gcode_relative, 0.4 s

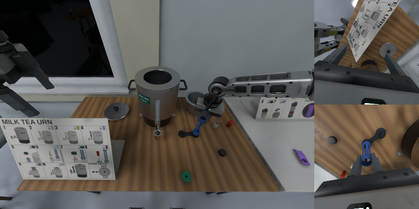R 448 -229 145, 0 0 -100, 40 91 0, 27. L 344 331 390, 0 0 -100, 94 35 0, 110. Base. Head 0 45. Camera 122 0 584, 71 1 -71, 1 -100 0

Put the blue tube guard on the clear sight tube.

T1 G91 G1 X-0.6 Y3.3 Z93.4 A0.0 B0.0 C2.2 S14.0
